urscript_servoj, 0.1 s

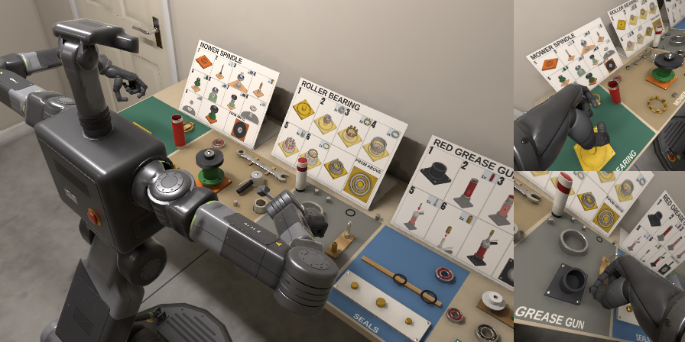R joints 99 89 -126 136 -148 57 -104, 333 -346 81, -1 0 -100, 99 -15 -1, 0, tips 15 37 123, 17 55 124, 6 45 63, -10 42 56, -22 42 51. L joints 66 101 -72 105 125 -53 -21, 345 433 201, -11 -32 -94, -94 34 -1, 18, tips 17 -24 106, 17 -70 107, 6 -43 74, -10 -41 66, -21 -39 60. Torso joints 358. Base. Camera -384 -811 1054, 56 51 -65, 67 -74 0
servoj([1.7197, 1.5600, -2.1936, 2.3735, -2.5855, 0.9878, -1.8183]) # right
rq_move(255) # right
set_thumb([0.015, 0.037, 0.123]) # right
set_index([0.017, 0.055, 0.124]) # right
set_middle([0.006, 0.045, 0.063]) # right
set_ring([-0.010, 0.042, 0.056]) # right
set_little([-0.022, 0.042, 0.051]) # right
servoj([1.1483, 1.7683, -1.2497, 1.8386, 2.1759, -0.9289, -0.3613]) # left
rq_move(208) # left
set_thumb([0.017, -0.024, 0.106]) # left
set_index([0.017, -0.070, 0.107]) # left
set_middle([0.006, -0.043, 0.074]) # left
set_ring([-0.010, -0.041, 0.066]) # left
set_little([-0.021, -0.039, 0.060]) # left
set_torso([0.358])
set_base([0.000, 0.000, 0.0000])

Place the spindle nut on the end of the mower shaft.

servoj([1.7208, 1.4333, -2.0985, 2.3789, -2.4701, 1.0123, -1.8736]) # right
set_thumb([0.016, 0.043, 0.121]) # right
set_index([0.018, 0.049, 0.122]) # right
set_middle([0.006, 0.044, 0.064]) # right
set_ring([-0.011, 0.043, 0.056]) # right
servoj([1.1655, 1.7689, -1.2560, 1.8391, 2.1723, -0.9377, -0.3553]) # left
rq_move(209) # left
set_thumb([0.017, -0.025, 0.106]) # left
set_ring([-0.010, -0.040, 0.066]) # left
set_little([-0.021, -0.039, 0.059]) # left
set_torso([0.355])
